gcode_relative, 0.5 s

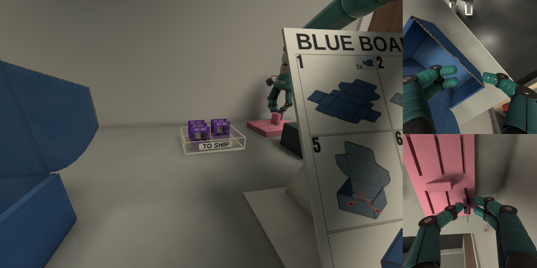R 322 -788 919, 11 -8 -99, 82 -55 13, 18, tips 0 -21 145, 12 14 146, -12 14 146. L 411 138 997, 0 0 -100, -2 100 0, 40, tips 0 29 130, 12 -28 130, -12 -28 130. Base. Head -51 22. Camera 166 -73 1072, 58 -73 -37, -78 -62 0

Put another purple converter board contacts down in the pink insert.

T1 G91 G1 X9.7 Y42.7 Z38.1 A0.4 B0.3 C-0.5 S13.0
T1 M100 (thumb) 0.0 2.6 0.2
T2 G91 G1 X0.0 Y0.0 Z0.0 A0.0 B0.0 C0.0 S39.8
